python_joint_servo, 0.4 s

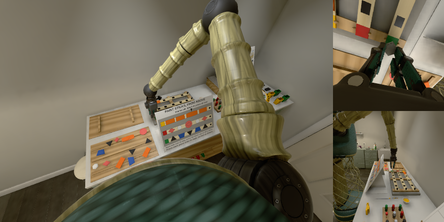R joints 117 27 25 108 -73 -36 -30, 684 -207 96, -1 1 -100, -100 4 1, 23. Torso joints 824. Base. Head -27 50. Camera 120 -36 818, 58 -29 -76, -45 -89 0
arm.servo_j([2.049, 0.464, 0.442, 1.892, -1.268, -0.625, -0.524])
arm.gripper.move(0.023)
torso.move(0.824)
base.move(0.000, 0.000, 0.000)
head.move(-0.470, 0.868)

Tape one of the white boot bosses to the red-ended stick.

arm.servo_j([2.021, 0.594, 0.440, 1.745, -1.200, -0.701, -0.742])
arm.gripper.move(0.022)
